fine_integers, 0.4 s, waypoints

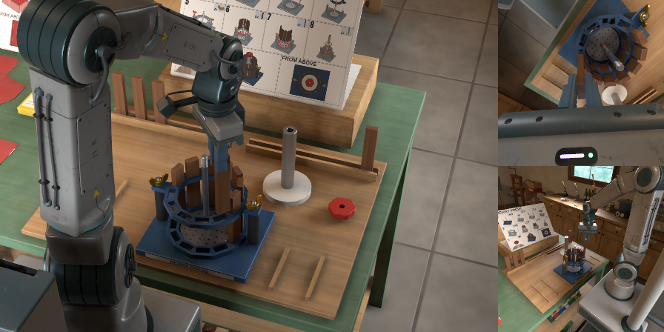R 374 -82 265, 0 0 -100, 71 71 0, 11. Base. Camera -614 -482 1186, 71 25 -66, 33 -94 1
37354,-8183,26517,12014,29009,5,1080,0,0,0

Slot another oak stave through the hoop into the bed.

36852,-7954,20684,11884,29065,197,0,-6,6,3
